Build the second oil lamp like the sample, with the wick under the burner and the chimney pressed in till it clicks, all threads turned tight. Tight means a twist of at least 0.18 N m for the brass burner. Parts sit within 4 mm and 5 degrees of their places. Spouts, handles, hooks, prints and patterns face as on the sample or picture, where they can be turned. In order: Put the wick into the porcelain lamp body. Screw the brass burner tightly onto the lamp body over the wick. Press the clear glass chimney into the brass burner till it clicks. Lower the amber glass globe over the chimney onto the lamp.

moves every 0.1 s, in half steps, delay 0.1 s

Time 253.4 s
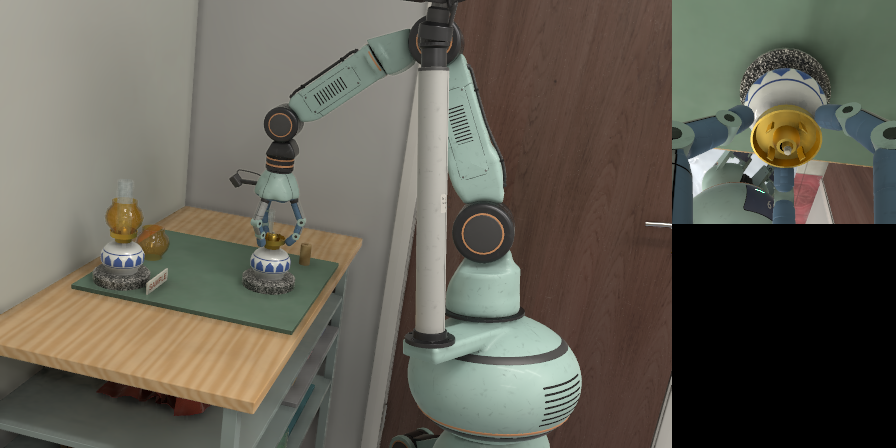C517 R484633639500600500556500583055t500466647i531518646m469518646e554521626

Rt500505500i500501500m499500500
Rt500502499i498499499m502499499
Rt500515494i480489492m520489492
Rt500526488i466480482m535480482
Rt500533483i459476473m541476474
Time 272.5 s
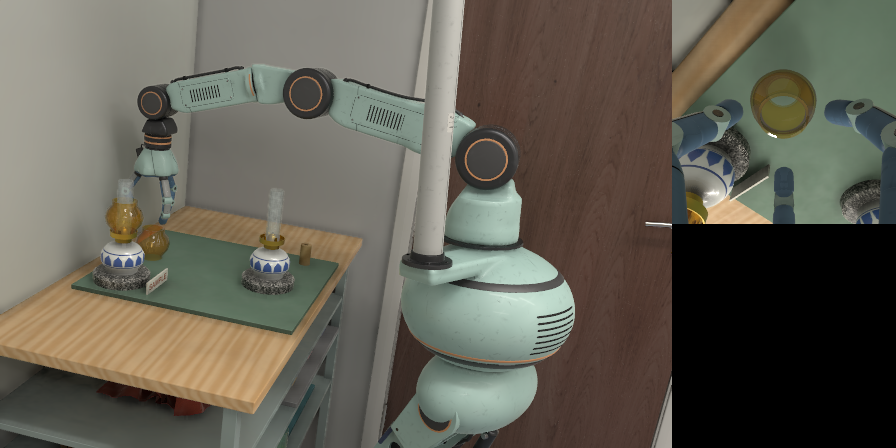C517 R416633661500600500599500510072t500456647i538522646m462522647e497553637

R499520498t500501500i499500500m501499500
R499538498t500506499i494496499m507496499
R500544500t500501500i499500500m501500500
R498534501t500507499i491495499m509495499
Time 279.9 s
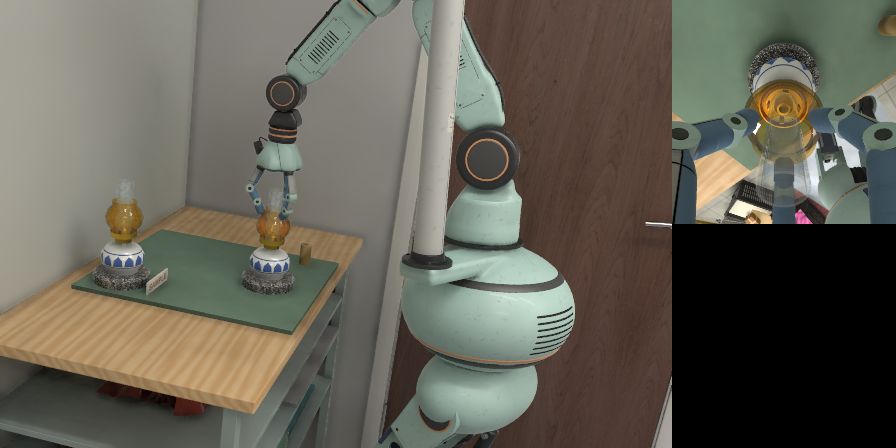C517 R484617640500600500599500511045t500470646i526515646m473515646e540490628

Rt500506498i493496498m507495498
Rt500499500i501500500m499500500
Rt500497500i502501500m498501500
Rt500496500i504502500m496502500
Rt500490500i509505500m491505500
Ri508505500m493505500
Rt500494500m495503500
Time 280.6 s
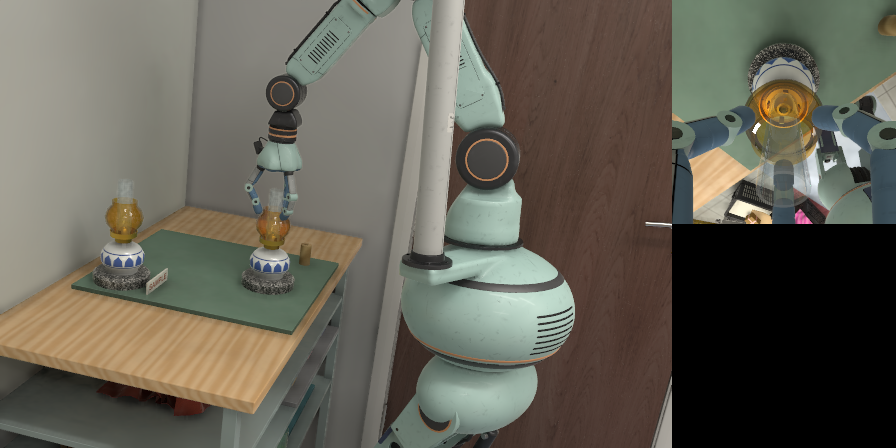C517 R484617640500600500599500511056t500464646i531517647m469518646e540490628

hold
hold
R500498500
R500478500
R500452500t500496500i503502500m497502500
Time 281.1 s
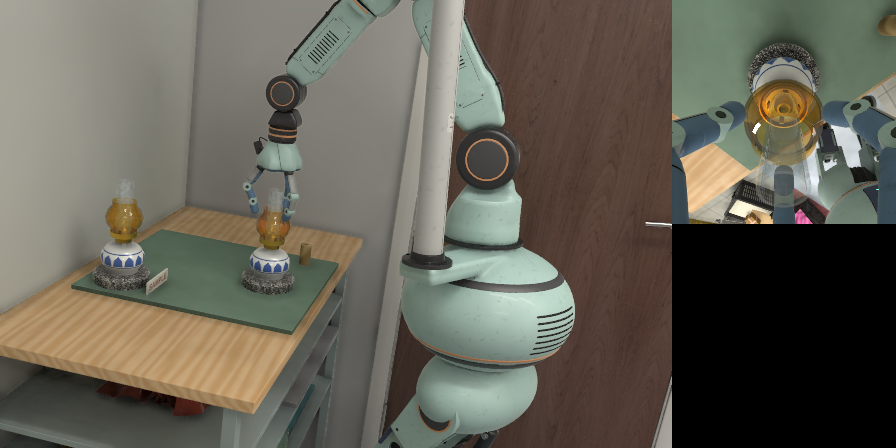C517 R484617640500600500599500511068t500458646i536521647m464521646e540490628

R500426500t500491500i507504500m492505500
R503412500i507504500m493504500
R513406507
R525410516
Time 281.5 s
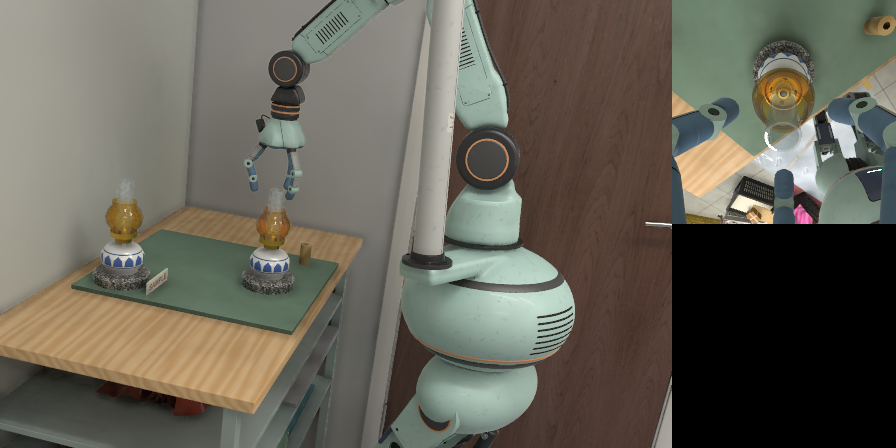C517 R485600640500600500599500510082t500450646i542524647m458524646e553483625

R529426518
R525442513
R515466509
R505488504
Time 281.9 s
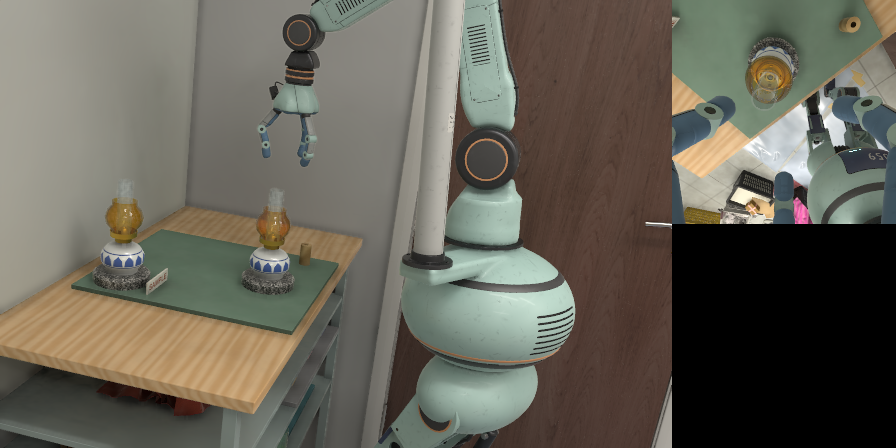C517 R490585643500600500599500511084t500450646i543525647m457525646e563480623

hold
hold
hold
hold
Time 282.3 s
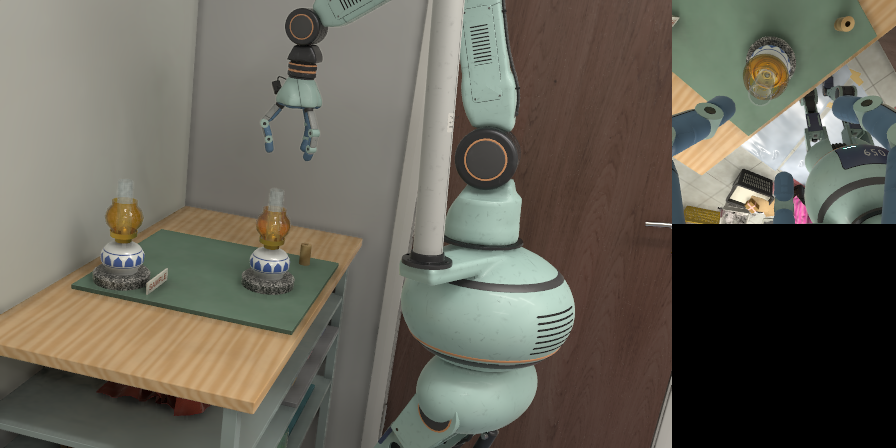C517 R491584643500600500599500511084t500450646i543525647m457525646e564479623

hold
hold
hold
hold
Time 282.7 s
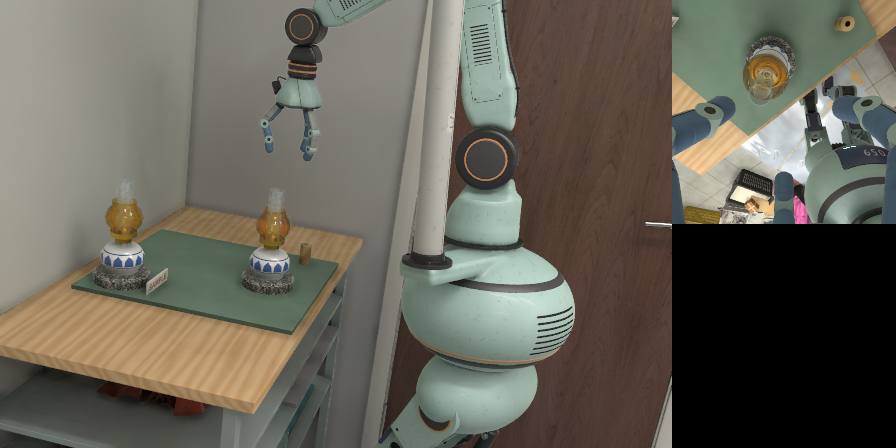C517 R491584643500600500599500511084t500450646i543525647m457525646e564479623

hold
hold
hold
hold
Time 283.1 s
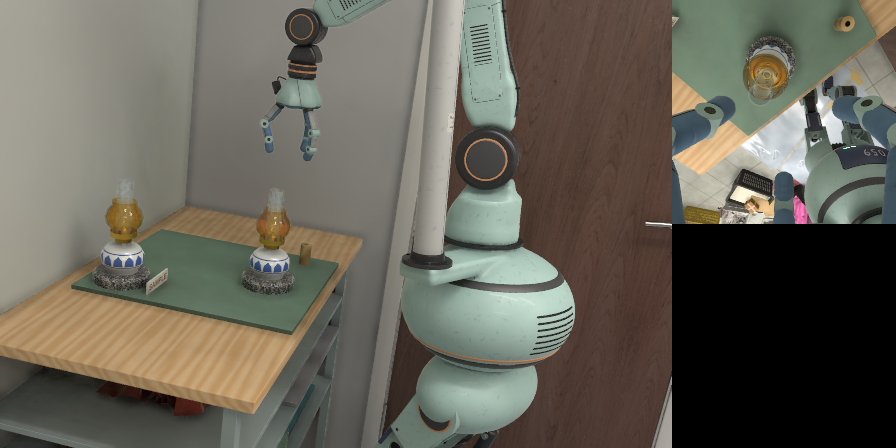C517 R491584643500600500599500511084t500450646i543525647m457525646e564479623

done
